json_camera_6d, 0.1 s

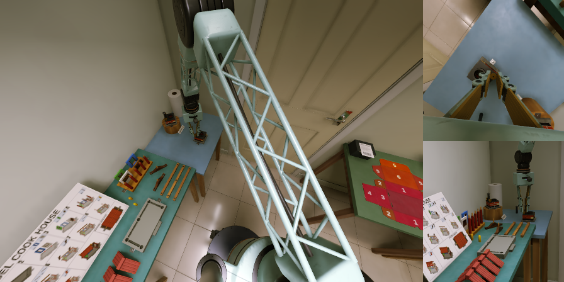R -120 -59 1083, 0 58 81, -98 18 -13, 19. Camera 944, 0 -57 -82
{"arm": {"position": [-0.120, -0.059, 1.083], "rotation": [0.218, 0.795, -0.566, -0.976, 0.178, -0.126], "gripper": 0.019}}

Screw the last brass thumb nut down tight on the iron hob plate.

{"arm": {"position": [-0.120, -0.059, 1.083], "rotation": [0.209, 0.801, -0.561, -0.978, 0.172, -0.119], "gripper": 0.010}}
